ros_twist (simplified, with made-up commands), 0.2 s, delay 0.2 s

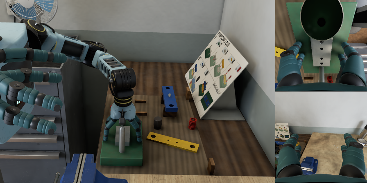R 305 -346 500, 94 16 -29, 16 -99 -4, 112, tips 19 -66 131, 19 66 131, -19 66 131, -19 -66 131. L 391 123 63, 1 1 -100, -100 1 -1, 102, tips 19 60 132, 19 -59 133, -19 -56 133, -19 59 133. Base. Camera 418 -717 704, 2 87 -48, 100 0 3

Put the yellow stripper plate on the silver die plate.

right_twist: {linear: {x: 0.000, y: 0.000, z: 0.000}, angular: {x: 0.00, y: 0.00, z: 0.00}}
right_gripper: {position: 0.112}
right_thumb: {thumb_x: 0.000, thumb_y: 0.000, thumb_z: 0.000}
right_index: {index_x: 0.000, index_y: 0.000, index_z: 0.000}
right_middle: {middle_x: 0.000, middle_y: 0.000, middle_z: 0.000}
right_ring: {ring_x: 0.000, ring_y: 0.000, ring_z: 0.000}
left_twist: {linear: {x: 0.007, y: 0.001, z: 0.027}, angular: {x: 0.00, y: 0.00, z: 0.00}}
left_gripper: {position: 0.112}
left_thumb: {thumb_x: 0.000, thumb_y: 0.000, thumb_z: 0.000}
left_index: {index_x: 0.000, index_y: 0.000, index_z: 0.000}
left_middle: {middle_x: 0.000, middle_y: 0.000, middle_z: 0.000}
left_ring: {ring_x: 0.000, ring_y: 0.000, ring_z: 0.000}
cmd_vel: {linear: {x: 0.000, y: 0.000}, angular: {z: 0.00}}
